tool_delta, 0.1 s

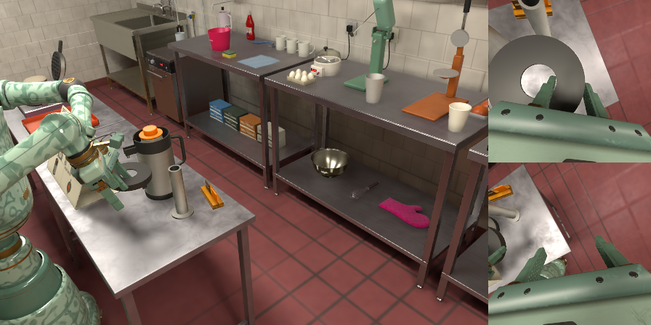R -358 560 804, 30 94 13, 37 1 -93, 88. L -435 701 1075, 46 89 2, 5 -1 -100, 49. Base. Camera 925, -3 52 85, 100 6 0

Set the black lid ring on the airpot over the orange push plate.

R500500500 L483516547495502510488 B500500500
